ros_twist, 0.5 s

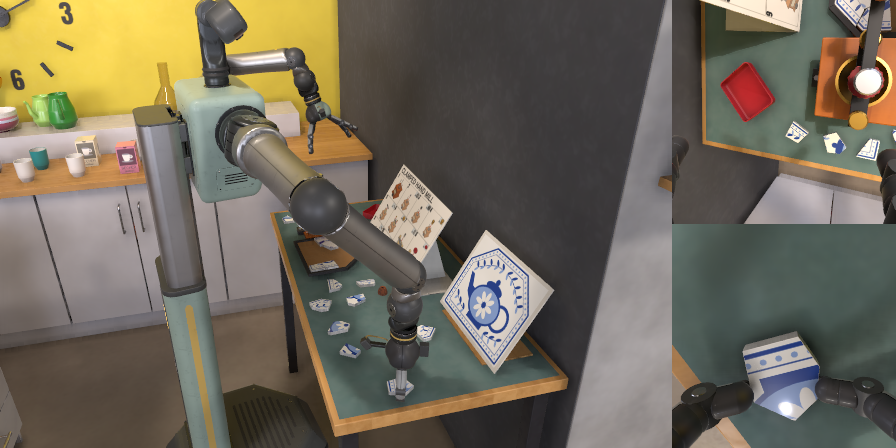R 297 -551 9, 0 2 -100, 52 86 2, 37, tips 0 -28 129, 23 98 133, 0 27 131, -23 94 136. L 493 356 325, 28 -21 -94, -93 16 -32, 126, tips 0 76 145, 23 -103 129, 0 -74 147, -23 -103 129. Base. Camera -192 -1390 903, 33 83 -44, 92 -38 -3

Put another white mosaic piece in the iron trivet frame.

right_twist: {linear: {x: 0.001, y: 0.000, z: 0.019}, angular: {x: 0.00, y: 0.00, z: 0.00}}
right_gripper: {position: 0.023}
right_thumb: {thumb_x: 0.000, thumb_y: 0.006, thumb_z: -0.003}
right_index: {index_x: 0.000, index_y: -0.008, index_z: 0.006}
right_middle: {middle_x: 0.000, middle_y: -0.010, middle_z: -0.006}
right_ring: {ring_x: 0.000, ring_y: -0.007, ring_z: 0.006}
left_twist: {linear: {x: 0.000, y: 0.000, z: 0.000}, angular: {x: 0.00, y: 0.00, z: 0.00}}
left_gripper: {position: 0.126}
left_thumb: {thumb_x: 0.000, thumb_y: 0.000, thumb_z: 0.000}
left_index: {index_x: 0.000, index_y: 0.000, index_z: 0.000}
left_middle: {middle_x: 0.000, middle_y: 0.000, middle_z: 0.000}
left_ring: {ring_x: 0.000, ring_y: 0.000, ring_z: 0.000}
cmd_vel: {linear: {x: 0.000, y: 0.000}, angular: {z: 0.000}}
